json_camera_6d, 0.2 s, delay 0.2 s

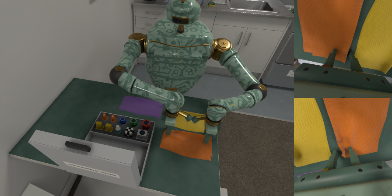R 116 166 966, -3 75 66, -22 64 -73, 34. L 300 199 936, -2 75 66, 22 -65 73, 40. Base. Camera 798, 1 -73 -69
{"right": {"position": [0.116, 0.166, 0.966], "rotation": [0.975, 0.166, -0.150, -0.222, 0.643, -0.733], "gripper": 0.034}, "left": {"position": [0.300, 0.199, 0.936], "rotation": [-0.975, -0.161, 0.152, 0.221, -0.645, 0.731], "gripper": 0.040}, "base": [0.000, 0.000, 0.000]}

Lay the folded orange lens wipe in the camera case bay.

{"right": {"position": [0.116, 0.170, 0.970], "rotation": [0.975, 0.166, -0.150, -0.222, 0.643, -0.733], "gripper": 0.034}, "left": {"position": [0.301, 0.203, 0.939], "rotation": [-0.975, -0.161, 0.152, 0.221, -0.645, 0.732], "gripper": 0.040}, "base": [0.000, 0.000, 0.000]}
